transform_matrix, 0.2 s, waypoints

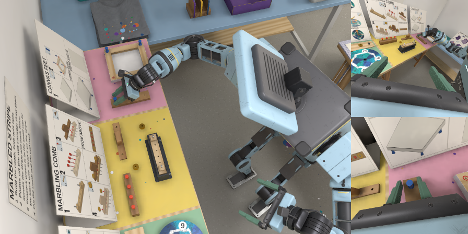R 570 -543 40, 72 -27 -65, -35 -94 -1, 38. L 432 176 256, 30 -86 -41, -92 -38 13, 110. Base. Camera 817 310 1321, -28 -42 -86, -83 56 0
right matrix: 0.603 -0.353 0.716 0.570 -0.232 -0.936 -0.266 -0.543 0.763 -0.006 -0.646 0.040; gripper: 0.038
left matrix: 0.266 -0.917 0.296 0.432 -0.337 -0.376 -0.863 0.176 0.903 0.130 -0.410 0.256; gripper: 0.110
base: 0.000 0.000 0.000

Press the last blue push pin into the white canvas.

right matrix: 0.603 -0.353 0.715 0.569 -0.232 -0.936 -0.266 -0.543 0.763 -0.006 -0.646 0.040
